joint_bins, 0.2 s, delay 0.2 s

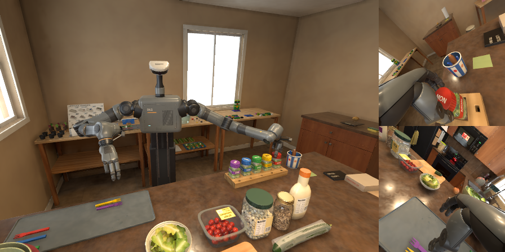R joints 17 68 -20 133 53 -70 34, 521 -216 204, 1 1 -100, 94 35 1, 70, tips 17 3 124, 27 90 125, 6 90 125, -13 40 67. L joints -7 62 20 74 25 -105 104, 285 782 132, 0 -1 -100, 71 -70 1, 60, tips 17 -9 124, 27 -86 125, 6 -86 125, -13 -40 65. Torso joints 781. Base. Camera 1322 38 701, -94 12 -32, 13 99 1

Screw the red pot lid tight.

128 128 128 128 128 128 128 187 128 128 128 128 128 128 128 128 128 128 128 128 128 128 128 128 128 128 128 154 128 124 128 128 132 128 128 132 128 128 128 128 128 128 128 128
